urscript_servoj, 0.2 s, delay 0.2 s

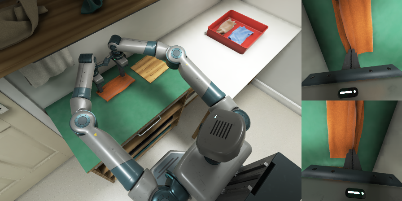R joints 104 8 -105 46 109 -91 -53, 781 -90 24, 0 0 -100, 100 -1 0, 3. L joints 101 11 -94 52 99 -95 -50, 769 93 25, 0 0 -100, -100 1 0, 2. Torso joints 458. Base. Camera 101 275 903, 38 -36 -85, -68 -74 0
servoj([1.8214, 0.1321, -1.8319, 0.8006, 1.9009, -1.5836, -0.9255]) # right
rq_move(250) # right
servoj([1.7613, 0.1884, -1.6390, 0.8997, 1.7358, -1.6566, -0.8679]) # left
rq_move(251) # left
set_torso([0.458])
set_base([0.000, 0.000, 0.0000])

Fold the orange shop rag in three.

servoj([1.8215, 0.1384, -1.8308, 0.8133, 1.8997, -1.5819, -0.9193]) # right
rq_move(243) # right
servoj([1.7597, 0.1924, -1.6384, 0.9110, 1.7352, -1.6551, -0.8613]) # left
rq_move(221) # left
